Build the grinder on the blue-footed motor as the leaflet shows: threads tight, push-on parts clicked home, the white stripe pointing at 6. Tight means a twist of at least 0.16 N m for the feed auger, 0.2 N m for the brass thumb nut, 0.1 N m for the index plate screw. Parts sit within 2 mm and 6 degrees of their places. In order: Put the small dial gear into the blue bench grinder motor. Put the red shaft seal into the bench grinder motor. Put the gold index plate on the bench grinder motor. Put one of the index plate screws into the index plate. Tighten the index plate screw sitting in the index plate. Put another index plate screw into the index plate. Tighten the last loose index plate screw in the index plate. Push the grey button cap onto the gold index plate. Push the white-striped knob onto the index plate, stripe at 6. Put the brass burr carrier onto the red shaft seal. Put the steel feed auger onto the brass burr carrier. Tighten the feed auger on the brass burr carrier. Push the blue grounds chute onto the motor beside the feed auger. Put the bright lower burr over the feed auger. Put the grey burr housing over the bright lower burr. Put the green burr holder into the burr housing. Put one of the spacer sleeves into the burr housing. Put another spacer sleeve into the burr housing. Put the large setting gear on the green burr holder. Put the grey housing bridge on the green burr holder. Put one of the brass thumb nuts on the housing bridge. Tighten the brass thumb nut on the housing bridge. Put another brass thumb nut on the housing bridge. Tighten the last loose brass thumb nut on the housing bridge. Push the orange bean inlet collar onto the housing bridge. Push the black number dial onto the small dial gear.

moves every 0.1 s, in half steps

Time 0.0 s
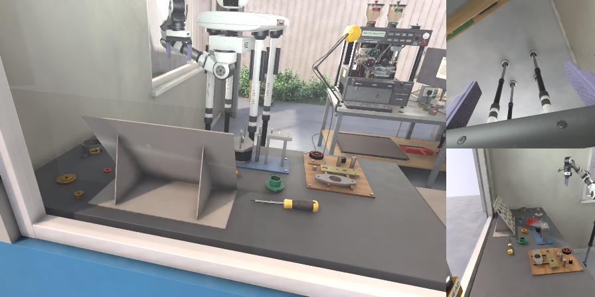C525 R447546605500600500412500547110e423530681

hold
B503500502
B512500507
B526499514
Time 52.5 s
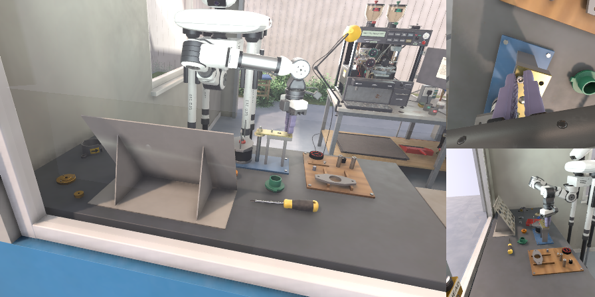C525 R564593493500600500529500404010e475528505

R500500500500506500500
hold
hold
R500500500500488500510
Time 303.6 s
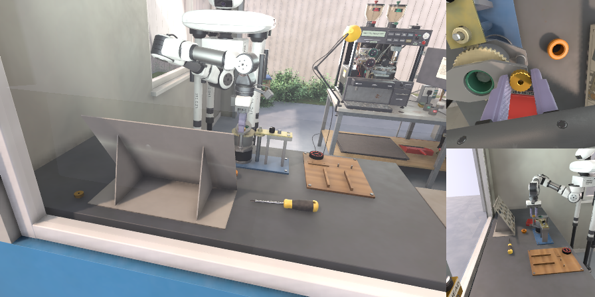C525 R519589485500600500480500402035e443526534

hold
R500500500
hold
hold
R500486500e495518495
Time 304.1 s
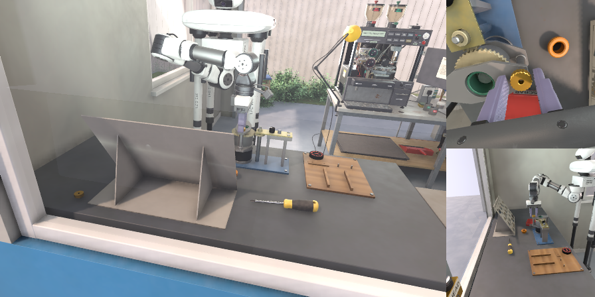C525 R519589485500600500477500403033e443526534

R500472500e494526491
R500468500e497516494
R500472500e502498500
R500480500
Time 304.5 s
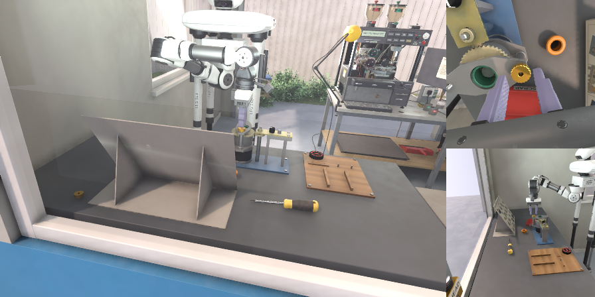C525 R519584485500600500478500403033e443529533

R500490500
R500496500
hold
hold
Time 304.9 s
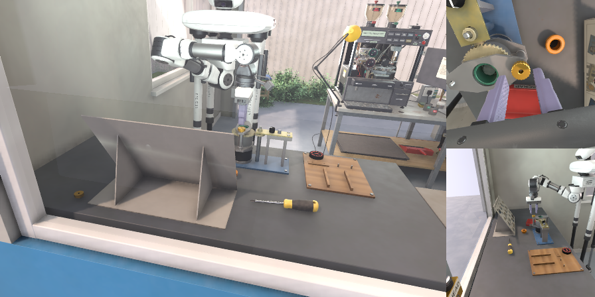C525 R519582485500600500478500403033e443528533

hold
B503497500
B512490500
B524480500
B534472500
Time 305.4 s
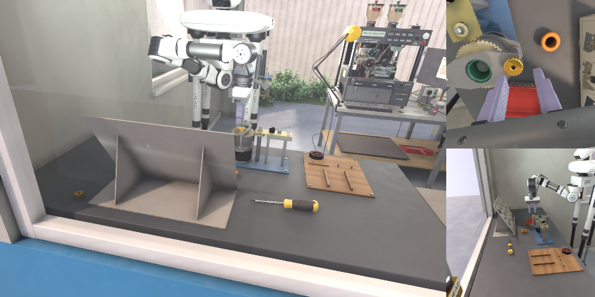C525 R515582482499600500478500403033e438528530

B538469500
B535471500
B526479500
B513489500
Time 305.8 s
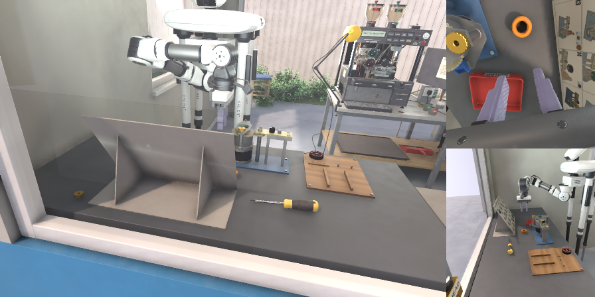C525 R500582470500600500478500403033e424528519

hold
hold
hold
hold
